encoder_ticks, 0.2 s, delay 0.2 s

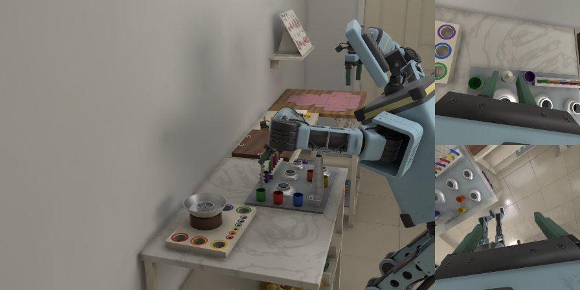R joints 160 57 -91 107 -56 115 -123, 387 -301 1197, 0 0 -100, 0 -100 0, 110. L joints 131 43 -105 117 61 -76 88, 560 195 951, 56 8 -83, 14 -99 0, 39. Torso joints 391. Base. Camera -383 1779 1676, 56 -76 -34, -81 -58 -4
3870,2699,1017,3265,1411,3359,653,110,3540,2539,849,3384,2739,1179,3050,39,391,0,0,2048

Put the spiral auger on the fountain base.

3867,2702,1017,3263,1413,3358,650,110,3526,2533,840,3360,2725,1198,3044,39,391,0,0,2048
